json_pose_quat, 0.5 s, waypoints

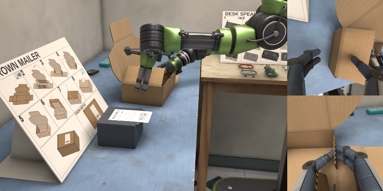R 545 -109 839, 85 -10 -52, -12 -99 -1, 0, tips 0 -6 144, 12 8 146, -12 8 146. L 550 152 905, 22 -37 -90, -9 -93 36, 75, tips 0 48 145, 12 -44 147, -12 -44 147. Base. Camera 431 1221 1252, 10 -93 -35, -99 -11 -1
{"right": {"position": [0.545, -0.109, 0.839], "rotation": [0.025, 0.869, -0.052, 0.491], "gripper": 0.000, "thumb": [0.000, -0.006, 0.144], "index": [0.012, 0.008, 0.146], "middle": [-0.012, 0.008, 0.146]}, "left": {"position": [0.550, 0.152, 0.905], "rotation": [0.189, 0.975, -0.023, 0.116], "gripper": 0.075, "thumb": [0.000, 0.048, 0.145], "index": [0.012, -0.044, 0.147], "middle": [-0.012, -0.044, 0.147]}, "base": [0.000, 0.000, 0.000]}

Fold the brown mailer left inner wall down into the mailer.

{"right": {"position": [0.545, -0.109, 0.835], "rotation": [0.030, 0.865, -0.054, 0.497], "thumb": [0.000, 0.019, 0.129], "index": [0.012, -0.011, 0.136], "middle": [-0.012, -0.012, 0.136]}, "left": {"position": [0.554, 0.126, 0.891], "rotation": [0.212, 0.966, -0.055, 0.138], "gripper": 0.054, "thumb": [0.000, 0.033, 0.144], "index": [0.012, -0.033, 0.146], "middle": [-0.012, -0.033, 0.146]}, "base": [0.000, 0.000, -0.001]}
